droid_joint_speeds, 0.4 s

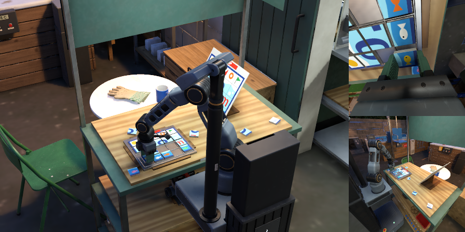R joints -38 21 119 0 41 128, 368 238 66, 0 -1 -100, -100 1 0, 45. Torso joints 493. Base. Camera -1122 898 1419, 72 -39 -57, -48 -88 -1

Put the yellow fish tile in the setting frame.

[-0.01, 0.10, 0.01, 0.00, -0.11, 0.03, 0.62, 0.000, 0.000, 0.000, 0.000]
